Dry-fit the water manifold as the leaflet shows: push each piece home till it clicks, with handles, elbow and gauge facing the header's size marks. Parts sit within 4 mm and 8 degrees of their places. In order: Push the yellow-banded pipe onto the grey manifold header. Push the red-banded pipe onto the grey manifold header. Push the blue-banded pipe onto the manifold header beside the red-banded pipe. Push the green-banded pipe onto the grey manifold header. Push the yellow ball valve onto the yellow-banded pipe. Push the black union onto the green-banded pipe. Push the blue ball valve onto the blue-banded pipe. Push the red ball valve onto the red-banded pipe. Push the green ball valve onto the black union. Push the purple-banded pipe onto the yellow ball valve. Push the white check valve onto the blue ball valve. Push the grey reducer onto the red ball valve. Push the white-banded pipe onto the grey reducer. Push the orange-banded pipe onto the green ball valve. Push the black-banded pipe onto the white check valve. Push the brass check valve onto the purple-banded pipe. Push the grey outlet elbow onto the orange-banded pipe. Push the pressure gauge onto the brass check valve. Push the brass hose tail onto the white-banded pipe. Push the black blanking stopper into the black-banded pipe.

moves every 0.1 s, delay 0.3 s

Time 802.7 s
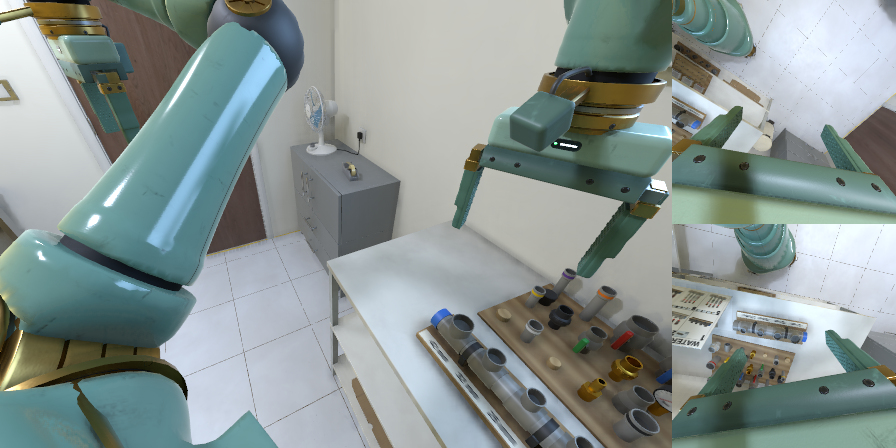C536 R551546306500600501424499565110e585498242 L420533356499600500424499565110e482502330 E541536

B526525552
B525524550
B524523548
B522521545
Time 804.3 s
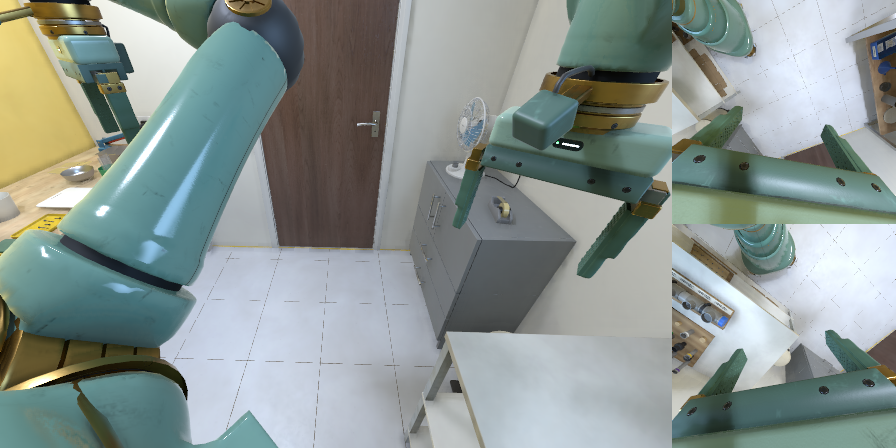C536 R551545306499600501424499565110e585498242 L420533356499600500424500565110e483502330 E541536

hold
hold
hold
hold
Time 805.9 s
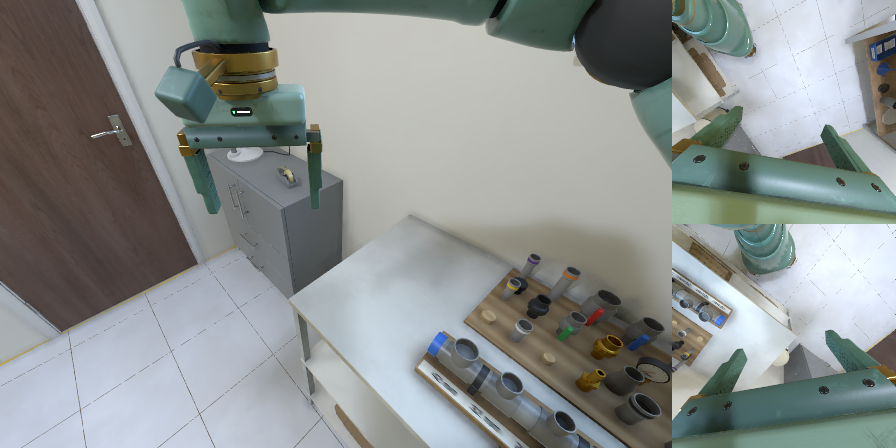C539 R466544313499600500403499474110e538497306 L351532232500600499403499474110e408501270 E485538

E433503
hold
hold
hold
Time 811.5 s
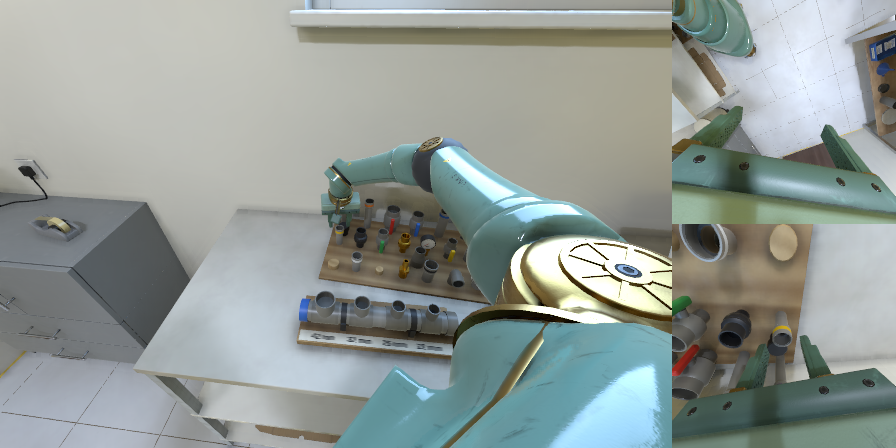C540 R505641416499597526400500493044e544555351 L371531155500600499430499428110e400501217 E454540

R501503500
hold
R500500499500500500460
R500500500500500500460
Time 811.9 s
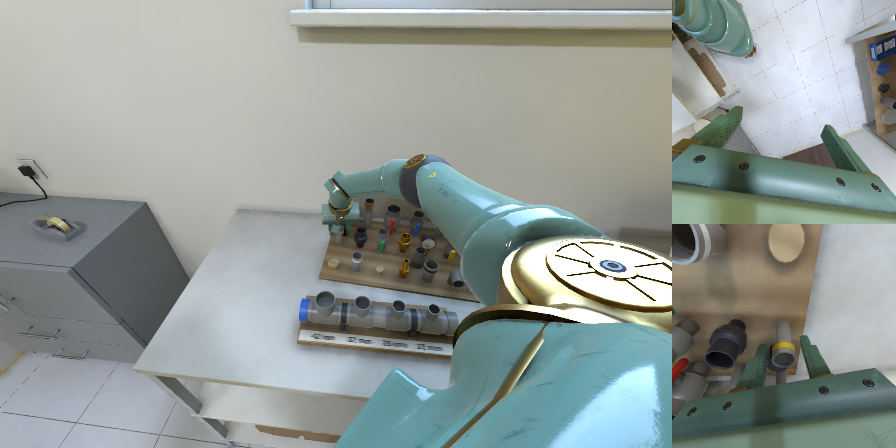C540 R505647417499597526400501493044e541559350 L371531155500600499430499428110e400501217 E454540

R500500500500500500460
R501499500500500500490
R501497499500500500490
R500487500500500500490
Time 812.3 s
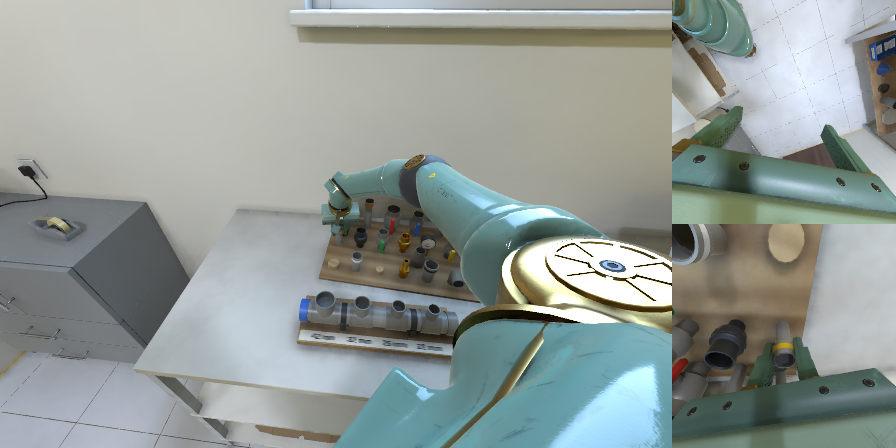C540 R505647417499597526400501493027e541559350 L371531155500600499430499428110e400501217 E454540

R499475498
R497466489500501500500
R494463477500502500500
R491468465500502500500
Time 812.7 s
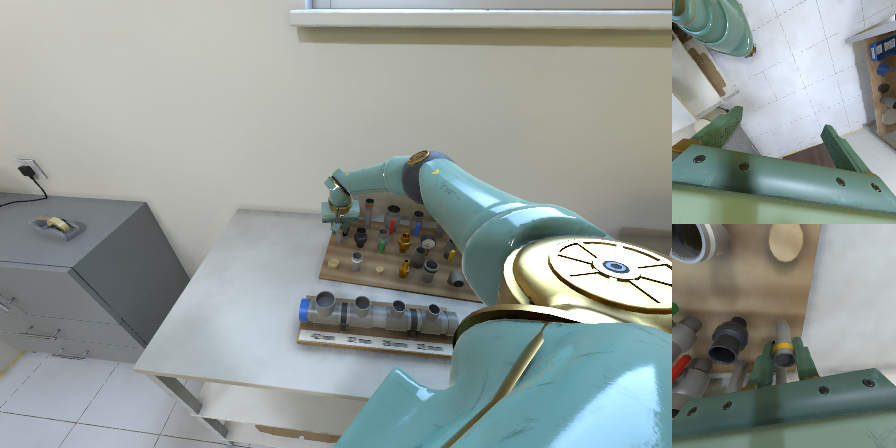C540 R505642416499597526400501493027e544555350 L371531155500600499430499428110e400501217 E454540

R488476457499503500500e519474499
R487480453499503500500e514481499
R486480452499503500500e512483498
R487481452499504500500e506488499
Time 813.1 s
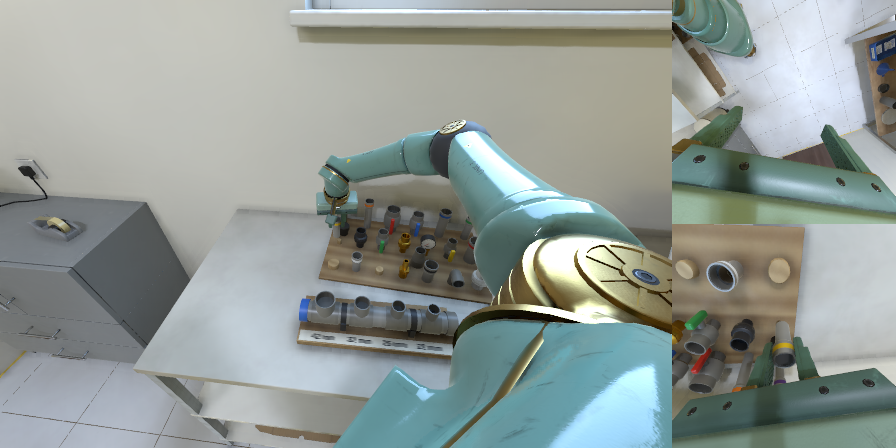C540 R501629403499596527400500496027e554543351 L371531155500600499430499428110e400501217 E454540

R486481452499504499500
R486481453499503500500
R486480453499503500500
R487480453499503500500
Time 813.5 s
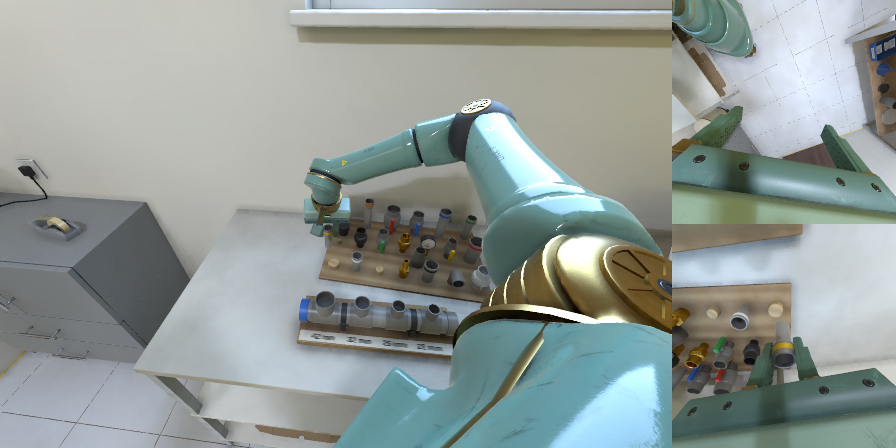C540 R495620383501596526400500501027e558537350 L371531155500600499430499428110e400501217 E454540

R486480452499503499500
R486480452500503499500
R486481454500503500500
R488484460499503500500
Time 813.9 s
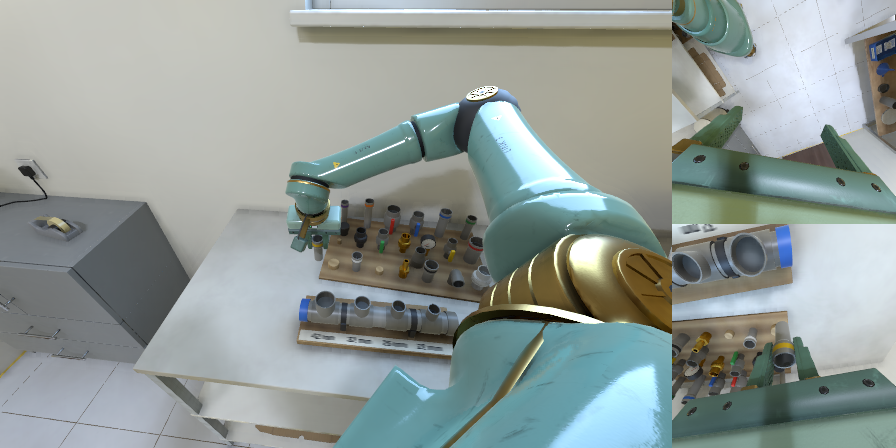C540 R489612363501597526400500506027e556533350 L371531155500600499430499428110e400501217 E454540

R492488469499503499500
R496493483
hold
hold
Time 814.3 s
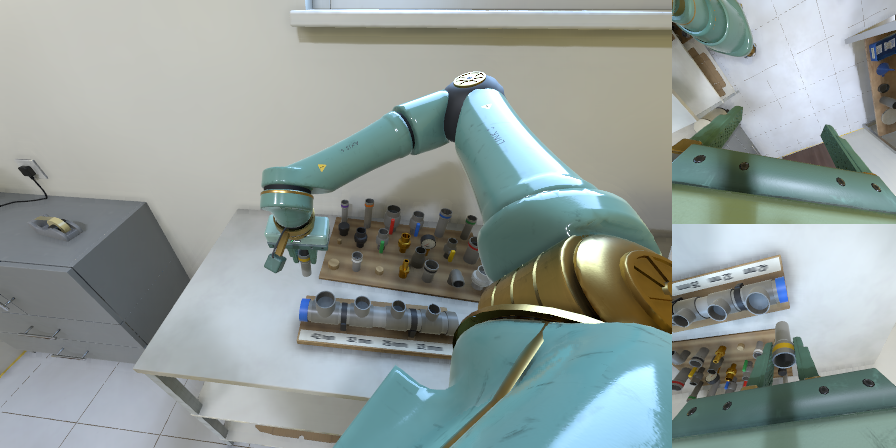C540 R485605347503596526400500510027e549529351 L371531155500600499430499428110e400501217 E454540

R500500500
hold
hold
B499499500
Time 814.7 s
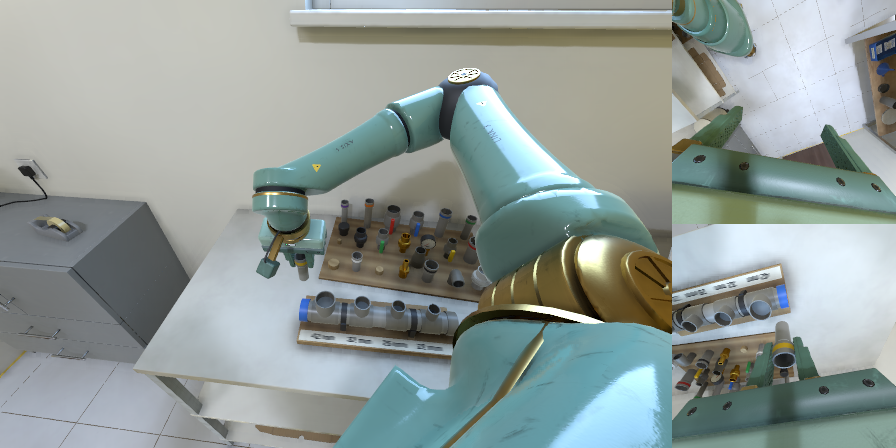C540 R484605345503597526401501510027e548528351 L371531155500600499430499428110e400501217 E454540

B494496500
B487491500
B481486499
R503499499500500501500 B475481499
B469477499
B464473498
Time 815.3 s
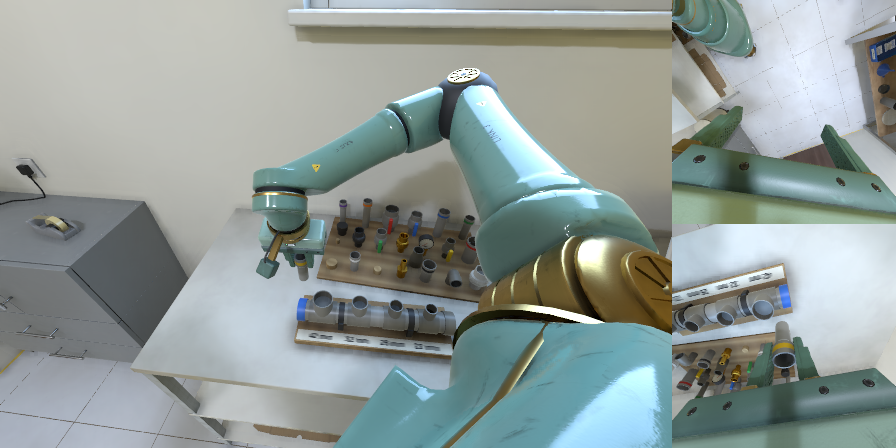C540 R484605345504597526401501510027e550528350 L371532156500600499430500429110e402501217 E454540

B461471498
B458469498
B457468498
B456468498
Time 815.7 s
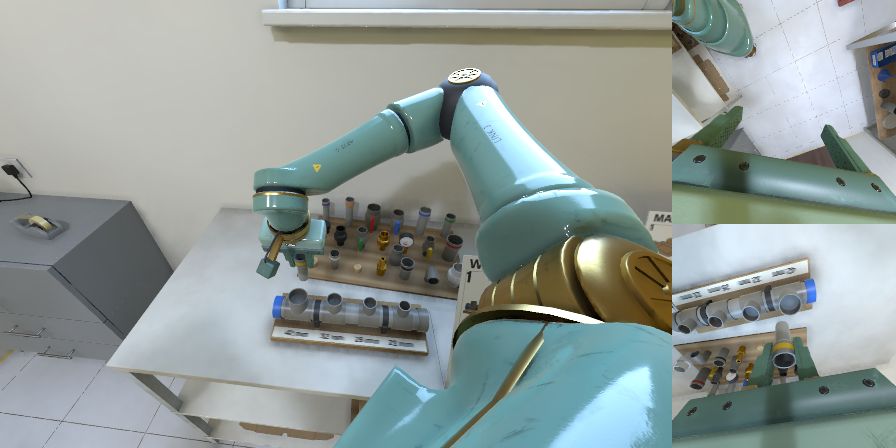C540 R484605345503597526401500510027e551529350 L371532155500600499430500428110e403501216 E454540

B457469498
B458469498
B462472499
B466475499
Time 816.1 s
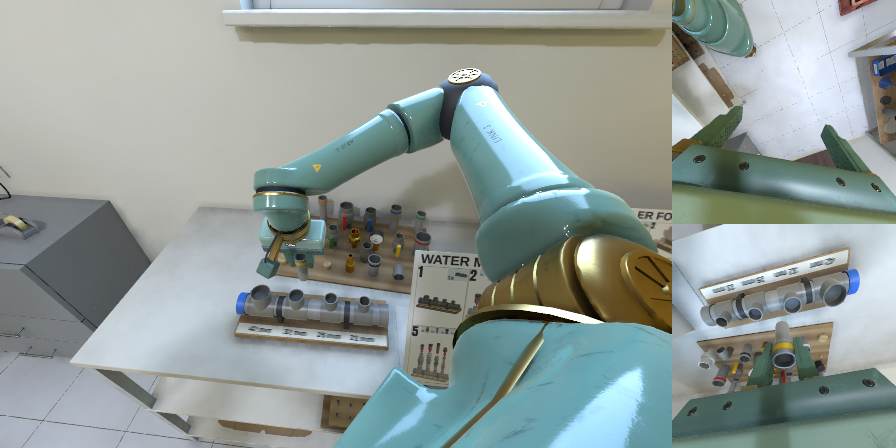C540 R484605345503597526401500510027e551529350 L371531155500600499430499428110e403501216 E454540

B470478499
B476482499
B483487499
B489492499
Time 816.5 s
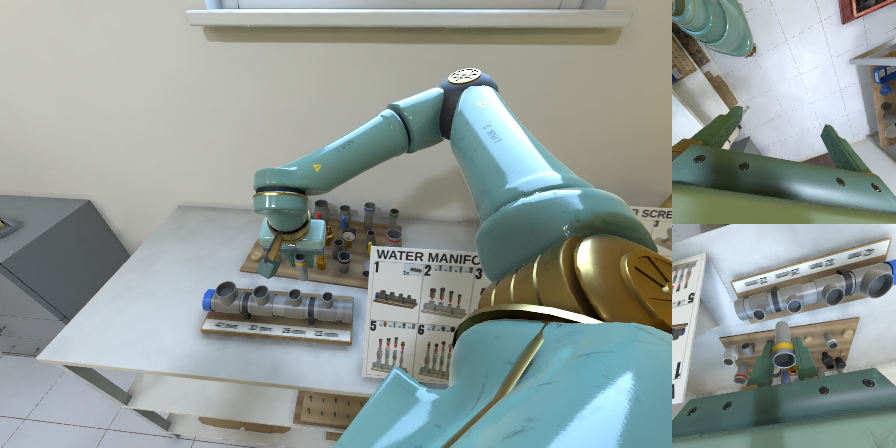C540 R484605345503597526401500510027e550529350 L371531155500600499430499428110e401501217 E454540

hold
hold
hold
hold
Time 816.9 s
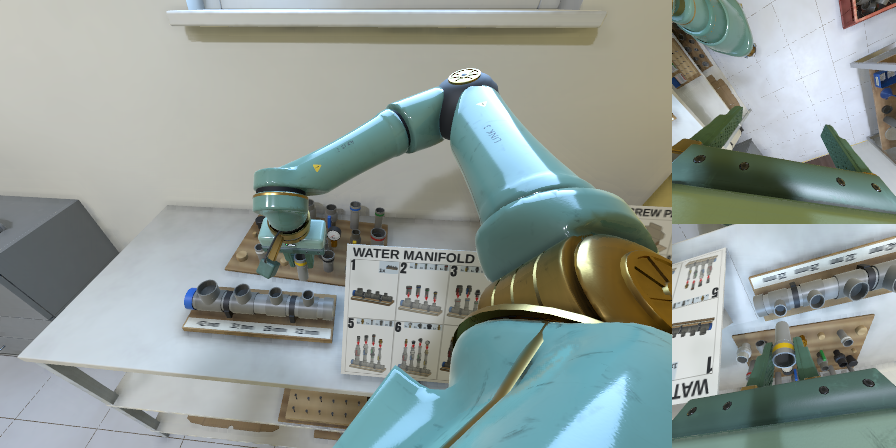C540 R484605345503597526401500510027e548529351 L371531155500600499430499428110e400501217 E454540

hold
R502512503
R502524506
R502525504
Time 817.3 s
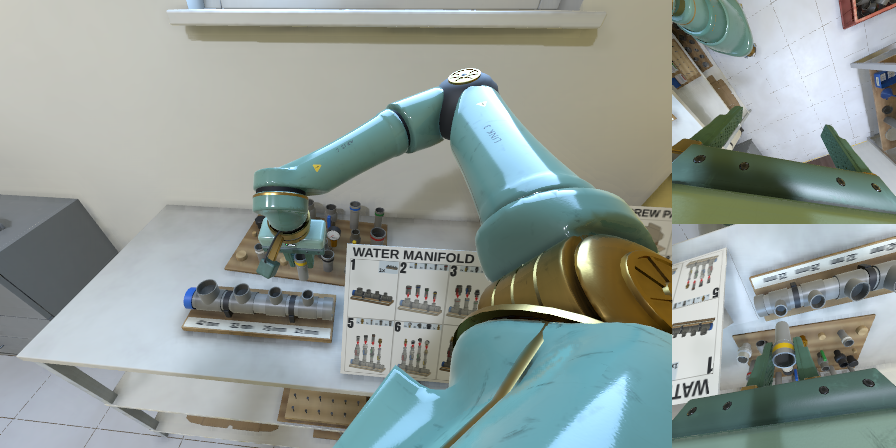C540 R484605345503597526401500510027e548529351 L371531155500600499430499428110e400501217 E454540

R501518501
R501509499
hold
hold
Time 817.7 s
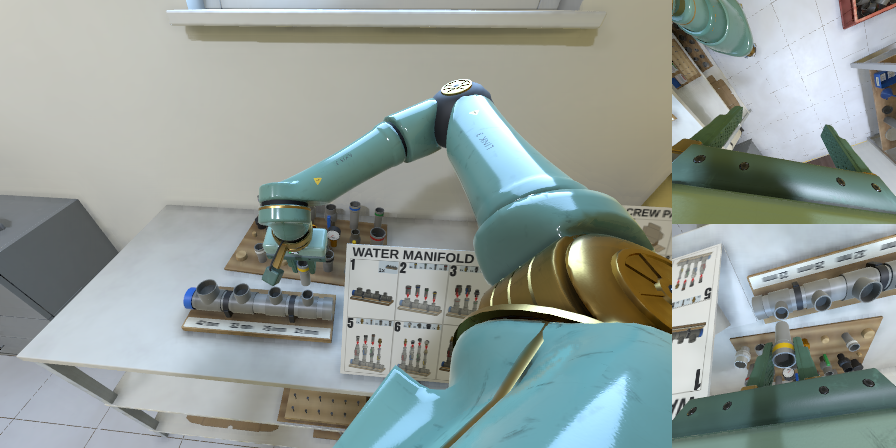C540 R485613347503597526401501510027e547533351 L371531155500600499430499428110e400501217 E454540

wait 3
R501499500
R502499500
hold
hold
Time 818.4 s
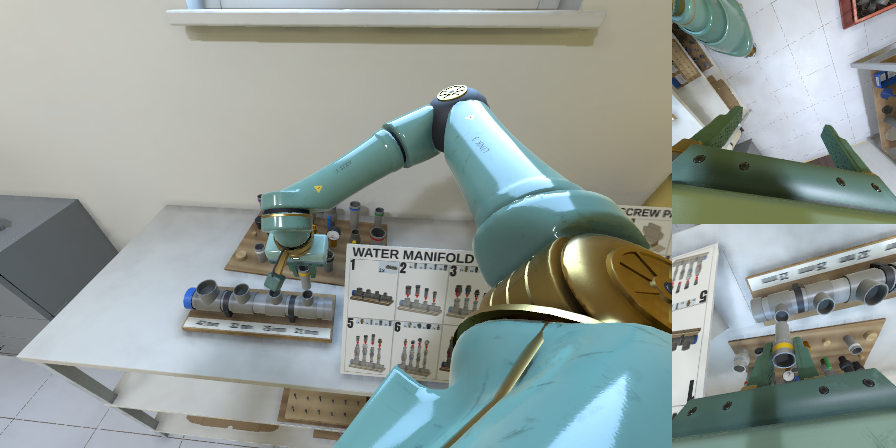C540 R485615347503597526401500510027e547534351 L371531155500600499430499428110e400501217 E454540

hold
R499510500
R498520500499499501500
R499522500
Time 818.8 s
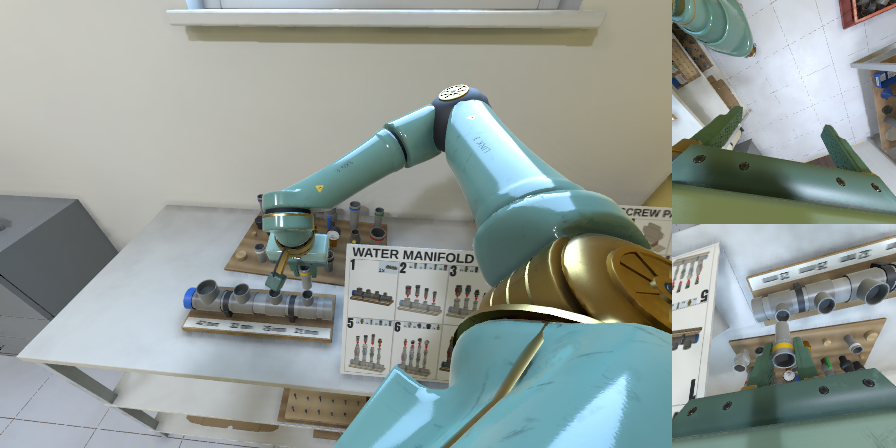C540 R485615347503597526401500510027e548534351 L371531155500600499430499428110e400501217 E454540

R500517500
R501514499
R501514499
R500515499
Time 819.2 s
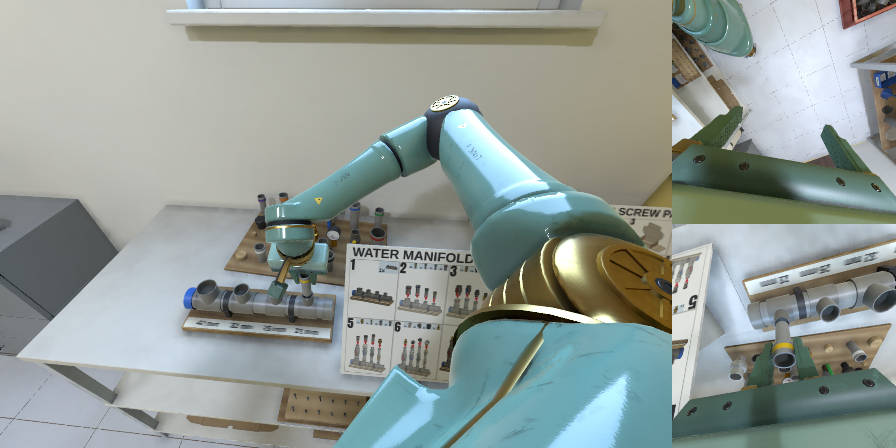C540 R485623347502597525400500509027e546538352 L371531155500600499430499428110e400501217 E454540

R500515499
R501509499
hold
hold
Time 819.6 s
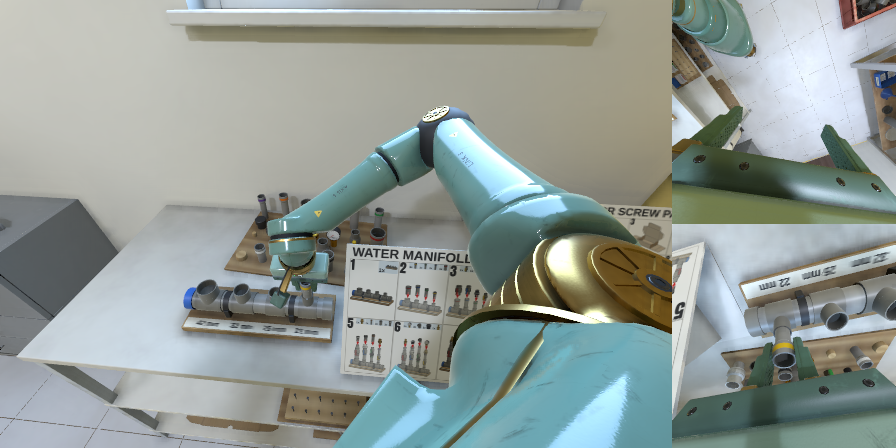C540 R484628347502597526400499509027e544541352 L371531156500600499430499428110e400501217 E454540

hold
R501503499
R501499500
R501498500
hold
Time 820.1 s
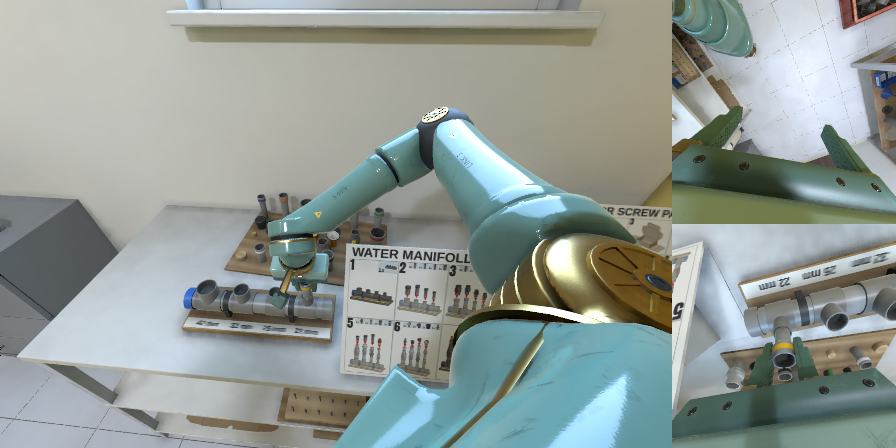C540 R484628348502597526400499509027e544541352 L371532156500600499430499428110e400501217 E454540

hold
hold
R500498500500501499518
hold
hold
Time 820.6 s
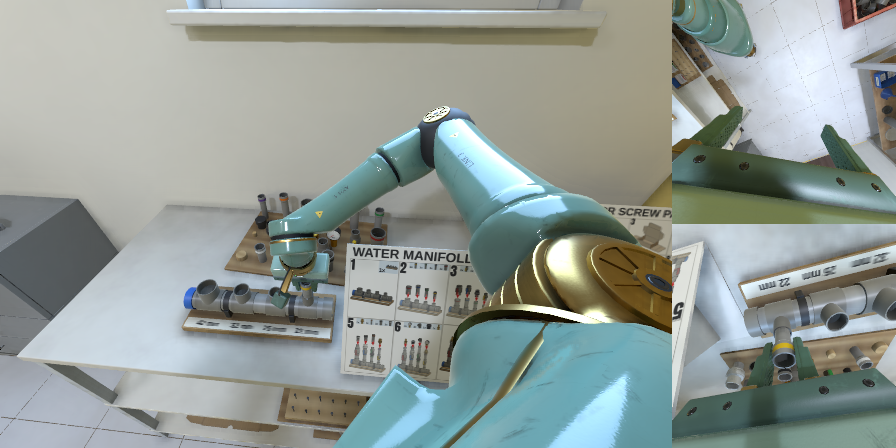C540 R485628347502597525400499509027e545541352 L371531155500600499430499428110e400501217 E454540

R501500499499500500500
R501498499
R500485500
R500470500
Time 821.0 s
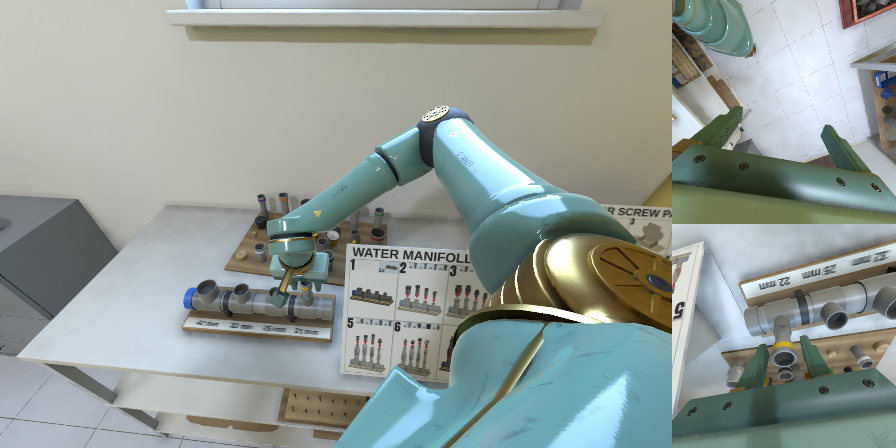C540 R485627347502597525401500510045e545541352 L371531155500600499430499428110e400501217 E454540

R501456501
R502449503500501500520
R507446509500502500500
R512448515500504499500
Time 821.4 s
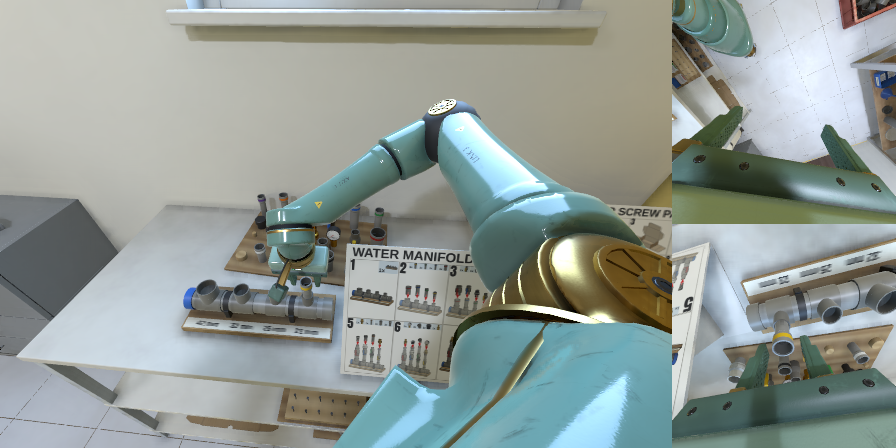C540 R485619347502597525400500510045e548535351 L371531155500600499430499428110e400501217 E454540

R518453521500506499500
R522462527501508499500
R528484533501509499500
R532506538500511499500
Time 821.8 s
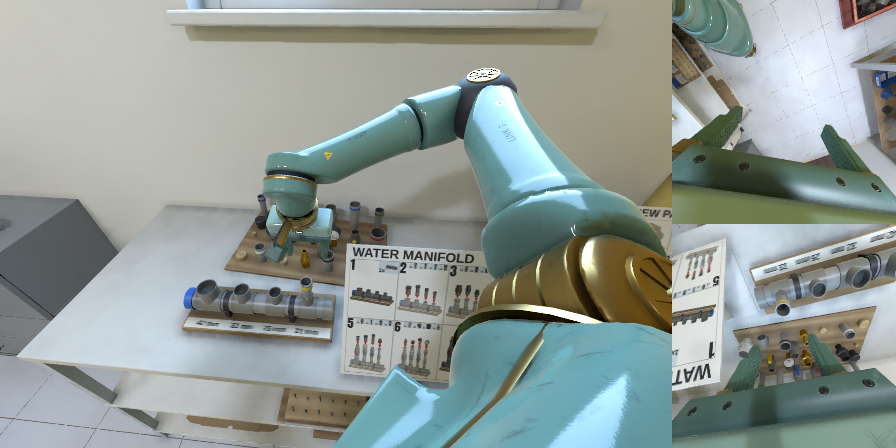C540 R488597352503597525401499514065e558526349 L371531155500600499430499428110e400501217 E454540

R533522539500511499500
R533528539501511500500
R533530537501510500500
R532530536501510499500
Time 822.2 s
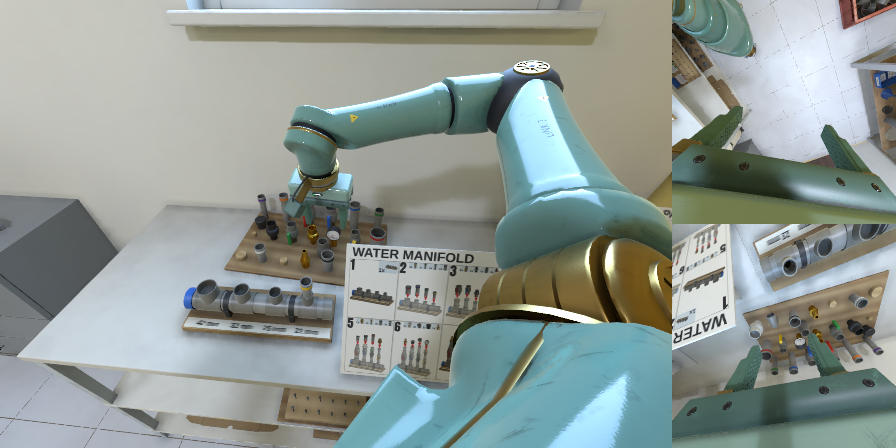C540 R500592366506597524404500527065e569528347 L371531155500600499430500428110e400501217 E454540

R532532536501510499500
R531533535501510500500
R530535535501510500500
R530537534501509500500
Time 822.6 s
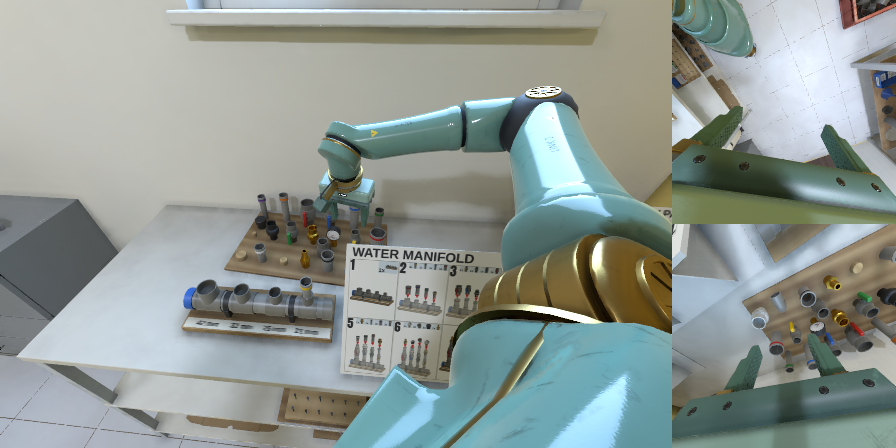C540 R514605382511597523409500542065e574535345 L371531155500600499430500428110e400501217 E454540

R529537533501509500500
R528536532501509500500
R524531529501508500500
R519524522501506500500
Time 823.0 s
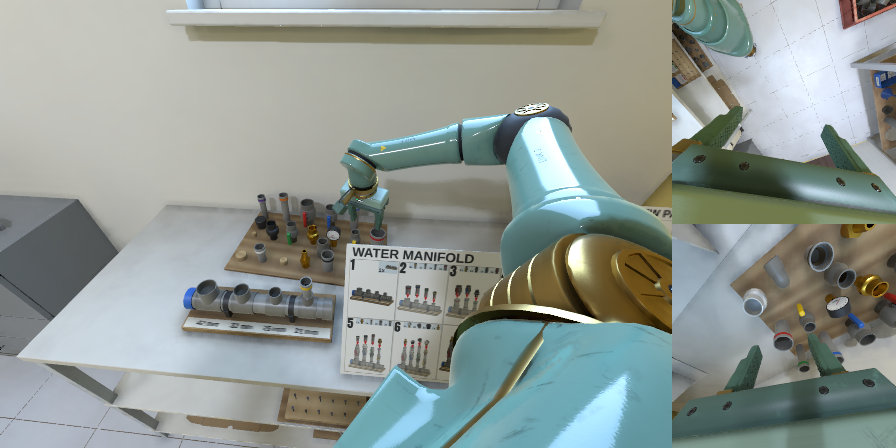C540 R526620396514597521416500554065e573540346 L371531155500600499430500428110e400501217 E454540

R511513512
R504504504
hold
hold
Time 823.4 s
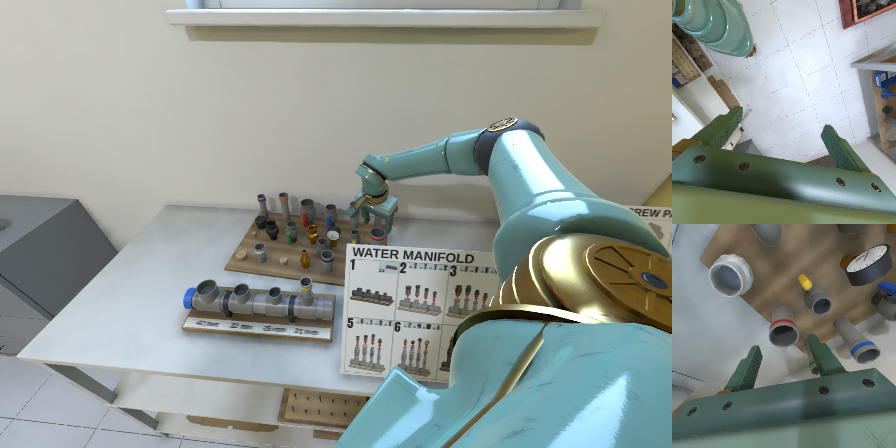C540 R536632407516597520422500563065e568545348 L371531155500600499430499428110e400501217 E454540

hold
hold
R501514500500501500500
R502527501
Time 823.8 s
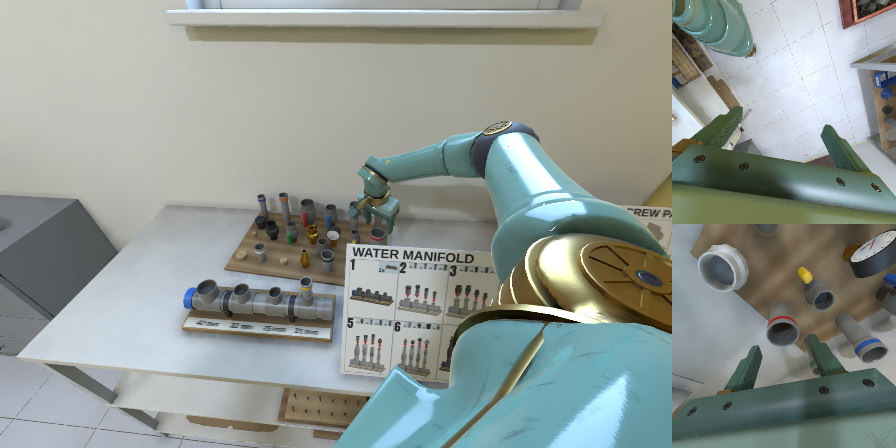C540 R536633407516597520422500562065e568545348 L371531155500600499430499428110e400501217 E454540

R501529500
R500521500500500500500
R501511500
R500503499
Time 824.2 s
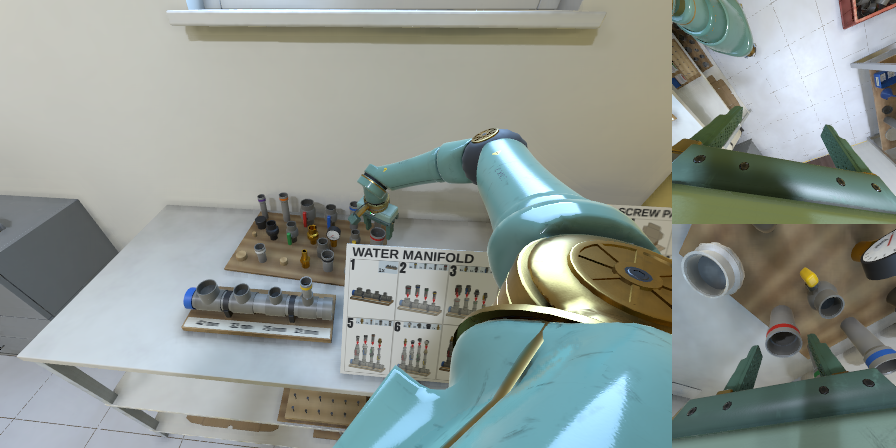C540 R536641408516597520422500563065e565549349 L371531155500600499430499428110e400501217 E454540

hold
R501500500500500500460
R501500500500500500460
R500500500500500500460
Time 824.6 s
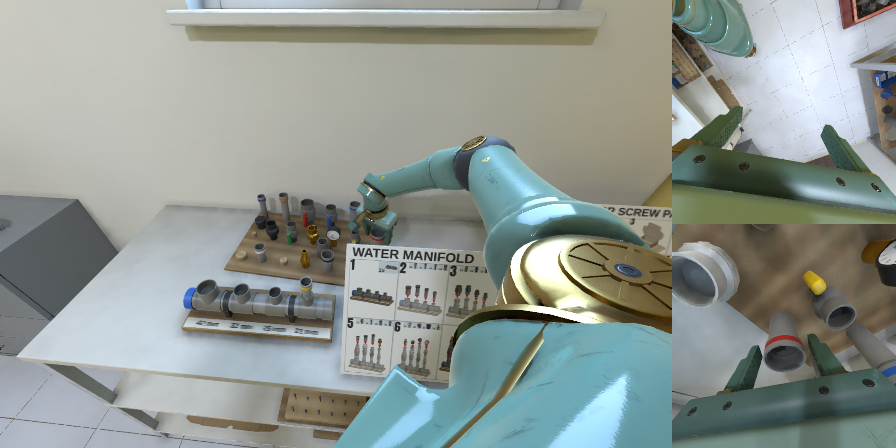C540 R536644408516597520422500563065e563551349 L371531155500600499430499428110e400501217 E454540

R500499500500500500490
R500497500500500500490
R500485500500500500490
R499471499
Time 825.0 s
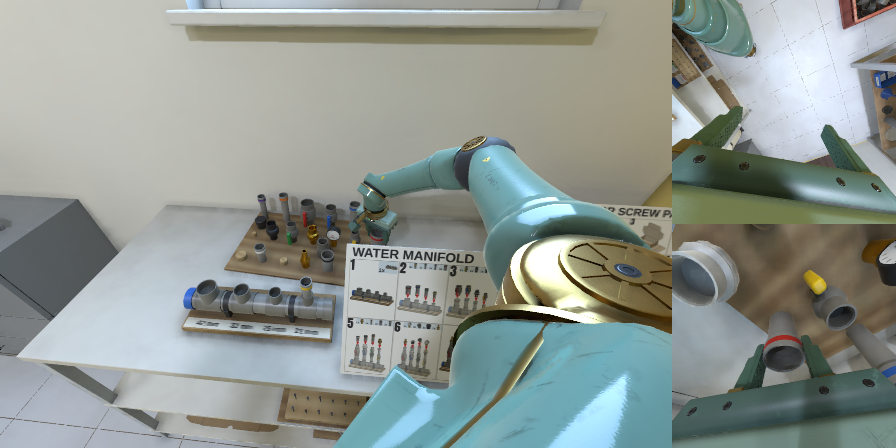C540 R536645408516597520422500563047e563551349 L371531155500600499430499428110e400501217 E454540

R490458495500498500500
R480454490500495500500
R467463485500491500500
R457476480499488499500
